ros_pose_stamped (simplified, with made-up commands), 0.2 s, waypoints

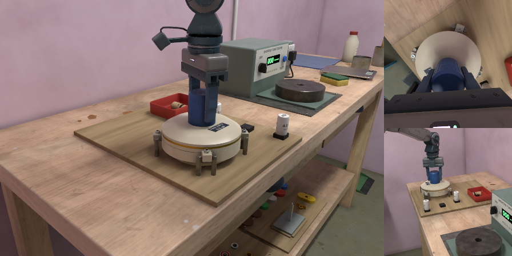R 632 142 109, 0 0 -100, 78 -63 0, 57. Camera 393 718 334, 38 -84 -39, -91 -42 2
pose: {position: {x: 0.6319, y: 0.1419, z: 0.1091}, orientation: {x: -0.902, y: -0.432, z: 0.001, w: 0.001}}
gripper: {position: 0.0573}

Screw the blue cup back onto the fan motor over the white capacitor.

pose: {position: {x: 0.6313, y: 0.1409, z: 0.1089}, orientation: {x: -0.963, y: -0.269, z: 0.001, w: 0.002}}
gripper: {position: 0.0473}
